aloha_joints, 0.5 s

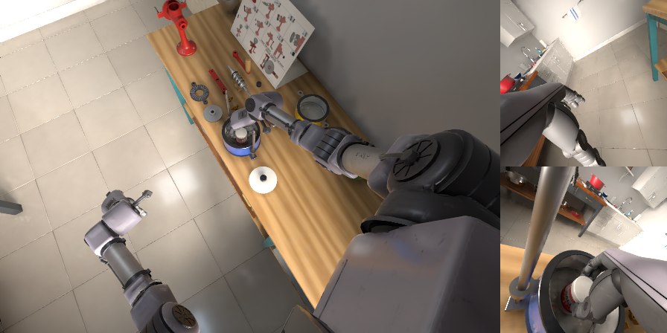R joints 13 24 57 59 -51 -64, 472 -413 60, -1 0 -100, 83 56 0, 40, tips 15 19 124, 23 73 125, 5 73 125, -12 43 55, -28 40 51. L joints 30 -10 45 164 39 -169, 621 46 123, 0 0 -100, -100 0 0, 96, tips 15 12 123, 26 -105 124, 5 -106 125, -16 -106 122, -40 -102 103. Torso joints 746. Base. Camera 189 -45 971, 18 -28 -94, -84 -54 0
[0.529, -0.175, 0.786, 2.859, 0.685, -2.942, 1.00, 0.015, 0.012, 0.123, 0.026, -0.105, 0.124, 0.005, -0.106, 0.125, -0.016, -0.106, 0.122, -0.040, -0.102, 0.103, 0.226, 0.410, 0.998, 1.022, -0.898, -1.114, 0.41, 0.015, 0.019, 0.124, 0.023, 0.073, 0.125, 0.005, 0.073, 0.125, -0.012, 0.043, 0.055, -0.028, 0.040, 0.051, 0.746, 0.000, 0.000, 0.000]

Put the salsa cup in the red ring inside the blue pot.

[0.528, -0.175, 0.786, 2.860, 0.686, -2.942, 1.00, 0.015, 0.012, 0.123, 0.026, -0.105, 0.124, 0.005, -0.106, 0.125, -0.016, -0.106, 0.122, -0.040, -0.102, 0.103, 0.245, 0.403, 0.951, 1.032, -0.884, -1.147, 0.44, 0.016, 0.018, 0.124, 0.023, 0.074, 0.125, 0.005, 0.074, 0.125, -0.012, 0.042, 0.056, -0.027, 0.039, 0.052, 0.745, 0.000, 0.000, 0.000]
